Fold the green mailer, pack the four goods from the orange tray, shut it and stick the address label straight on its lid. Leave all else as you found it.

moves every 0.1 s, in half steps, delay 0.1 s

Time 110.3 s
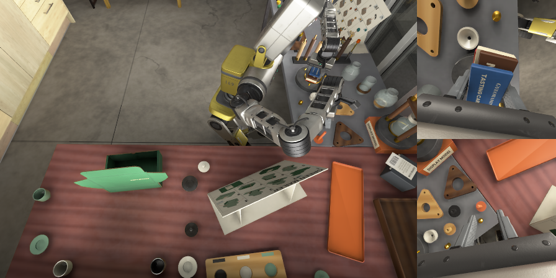C563 R630702374534593485459500409040e569649324 L637721462506599513410500543058e637665527

B497500559
B497500554
B497500548
B498500543
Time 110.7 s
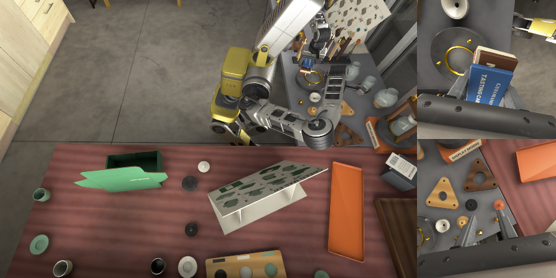C563 R638702389536593490475500403040e586649330 L630721478504599513404500527058e619665542

R500500497 B498500537
B499500531
R499500498 B499500525
L502498499 B499500518
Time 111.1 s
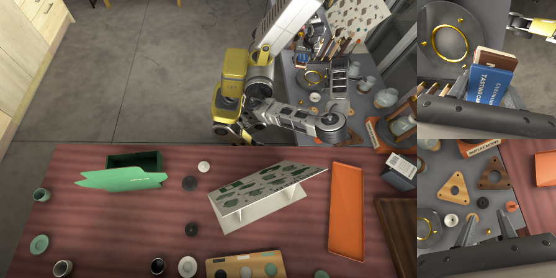C563 R641702399537593494484500401040e595649334 L625721486503599514402500517058e608665549

R499500498 B499500511
hold
B497500501
B491500500
